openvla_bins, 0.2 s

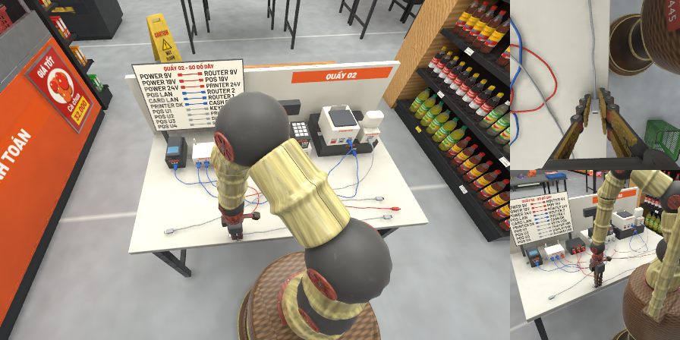R -75 266 930, 0 57 82, 13 81 -57, 17. Base. Camera 1734, 0 -58 -81

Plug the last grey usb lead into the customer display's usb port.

128 122 120 128 128 129 0 128 128 128
